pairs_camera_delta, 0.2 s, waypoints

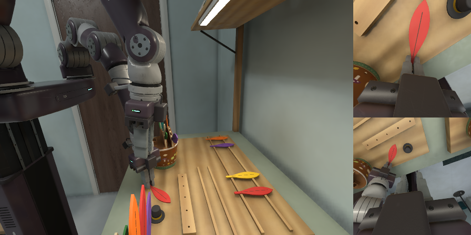R -77 74 394, -9 94 32, -17 30 -94, 24. L -98 231 588, 9 96 27, -73 25 -64, 8. Base. Camera 413, -6 -95 -30

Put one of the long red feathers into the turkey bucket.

R: position x=-1 y=-1 z=+1 rotation rx=+0.0 ry=+4.5 rz=+0.8 | L: position x=-1 y=-13 z=-4 rotation rx=-0.1 ry=+0.7 rz=-0.2 grip=-8 | base forward=+0 left=+0 turn_left=+0.0
